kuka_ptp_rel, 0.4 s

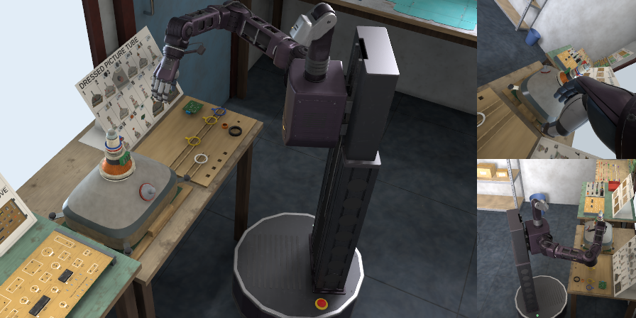R joints 98 47 -80 105 105 -65 -16, 484 -71 997, 9 1 -100, 29 96 3, 52, tips 13 7 104, 17 71 105, 3 71 106, -11 72 102, -24 74 92. Torso joints 561. Base. Camera 255 1304 2067, 0 -72 -70, -100 -3 3

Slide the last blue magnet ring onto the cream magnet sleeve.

PTP_REL {A1 -7.95, A2 12.86, A3 1.84, A4 4.12, A5 8.72, A6 -3.62, A7 -23.68}
GRIP(51.5)
